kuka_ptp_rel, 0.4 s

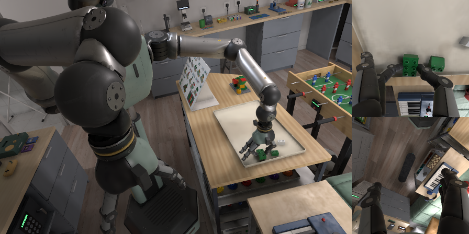R joints 136 12 -146 58 -85 59 25, 632 -263 1284, 0 0 -100, 0 100 0, 126, tips 0 -75 145, 23 74 147, 0 74 147, -23 74 147. L joints 75 48 -97 79 -70 -6 -10, 552 344 833, -1 -1 -100, 65 76 -1, 25, tips 0 22 144, 23 -87 141, 0 -21 146, -23 -90 139. Torso joints 800. Base. Camera 870 -324 1631, -65 47 -60, 68 71 -17

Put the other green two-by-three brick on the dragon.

R: PTP_REL {A1 0.09, A2 0.04, A3 0.11, A4 0.14, A5 -0.04, A6 -0.09, A7 0.09}
L: PTP_REL {A1 2.31, A2 9.74, A3 1.73, A4 9.93, A5 -3.54, A6 -0.07, A7 0.56}
L: GRIP(10.6)
L: SET_index({index_x 0.0, index_y 1.3, index_z 0.8})
L: SET_middle({middle_x 0.0, middle_y 1.6, middle_z 0.0})
L: SET_ring({ring_x 0.0, ring_y 8.1, ring_z 5.0})
